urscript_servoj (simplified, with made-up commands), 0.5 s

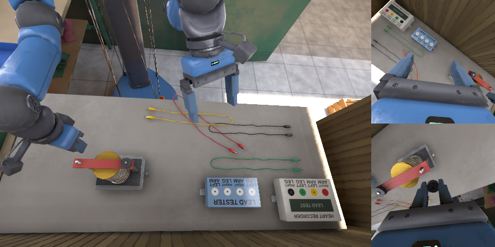R joints 0 37 75 0 -113 -147, 636 -217 275, 0 0 -100, -54 -84 0, 28. L joints -12 35 101 -13 -102 -164, 685 140 425, 58 10 -81, 18 -98 1, 94. Torso joints 833. Camera 835 -9 780, -33 20 -92, 29 95 10
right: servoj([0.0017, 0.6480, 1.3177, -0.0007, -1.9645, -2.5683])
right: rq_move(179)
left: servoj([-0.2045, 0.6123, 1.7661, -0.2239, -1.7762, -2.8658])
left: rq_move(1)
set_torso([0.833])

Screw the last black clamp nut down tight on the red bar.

right: servoj([-0.0014, 0.7048, 1.2659, -0.0008, -1.9714, -2.9318])
right: rq_move(255)
